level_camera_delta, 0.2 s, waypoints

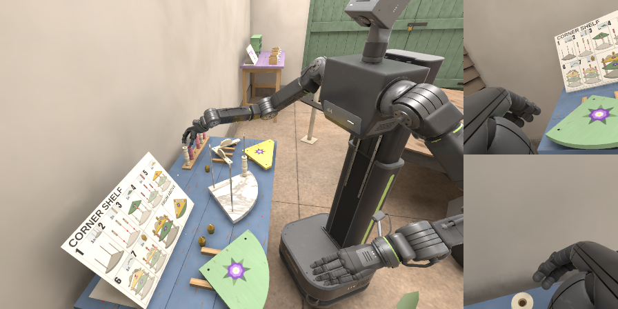R -252 587 1000, -42 85 -33, -62 0 79, 42, tips 12 12 105, 20 67 106, 5 67 106, -9 33 56, -18 32 50. L 220 552 319, -44 87 23, 87 35 35, 81, tips 13 10 103, 18 -89 104, 3 -90 105, -11 -90 102, -24 -88 86. Base. Camera 729, -2 55 83, 100 4 0

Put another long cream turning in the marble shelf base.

R499501500500501500501t500500500i500500500m500500500r500500500l500500500 L500500500 B500500500
